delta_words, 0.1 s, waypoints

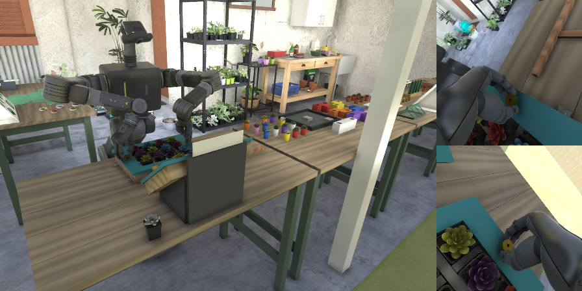R -381 554 1081, 1 100 -1, -51 0 -86, 17, tips 15 30 124, 23 62 125, 7 61 125, -10 43 56, -22 41 51. L -131 552 1270, -1 100 0, 4 0 -100, 17, tips 14 -30 125, 24 -62 126, 5 -63 125, -10 -43 56, -22 -41 51. Base. Camera 627, 1 41 91, 100 -3 0

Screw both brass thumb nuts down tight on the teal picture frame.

R up 3 ccw 1 close 14t500501500i500499500m500499500r500500500l500500500 L up 3 ccw 1 close 14t500499500i500501500m500501500r500500500l501501501 B501499500
